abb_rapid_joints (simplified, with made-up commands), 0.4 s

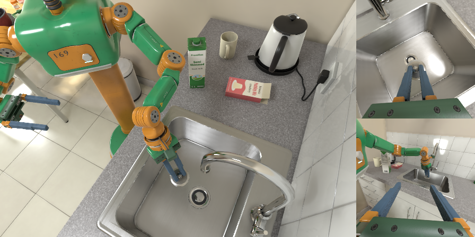R joints -15 40 25 131 -64 72 -54, 296 -95 987, 28 94 -19, 96 -28 4, 80. L joints 66 35 -61 76 44 -85 -122, 523 243 854, 42 20 -89, 42 -91 -1, 17. Torso joints 741. Camera 731 247 1500, -53 5 -85, 21 97 -8
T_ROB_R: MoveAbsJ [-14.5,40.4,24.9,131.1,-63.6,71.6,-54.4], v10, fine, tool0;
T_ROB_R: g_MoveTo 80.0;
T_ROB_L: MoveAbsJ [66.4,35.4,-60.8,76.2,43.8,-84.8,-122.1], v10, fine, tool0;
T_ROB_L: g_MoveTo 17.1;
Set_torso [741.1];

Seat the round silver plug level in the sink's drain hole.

T_ROB_R: MoveAbsJ [-14.1,41.0,25.2,131.8,-63.2,71.3,-53.1], v150, fine, tool0;
T_ROB_L: MoveAbsJ [66.9,35.4,-60.4,76.4,44.0,-85.7,-122.3], v150, fine, tool0;
T_ROB_L: g_MoveTo 0.4;
Set_torso [695.3];
